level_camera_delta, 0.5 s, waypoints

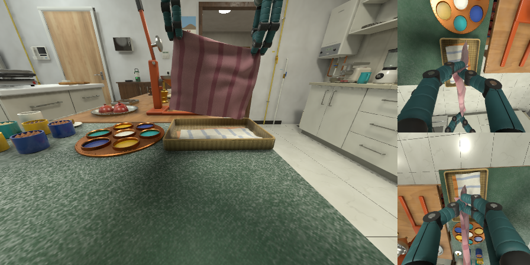R 153 -72 399, 0 99 11, 1 11 -99, 0, tips 0 -5 145, 12 3 146, -12 3 147. L -56 -103 396, 0 99 11, 0 -11 99, 0, tips 0 -3 142, 12 -6 146, -12 -30 147. Base. Head 0 22. Camera 181, 0 38 93, 100 0 0

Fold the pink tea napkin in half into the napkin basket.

R501500480500500500500t500532477i500474484m500474484 L500500478500500500500t500477482i500527485m500500500 B500500500 E501499
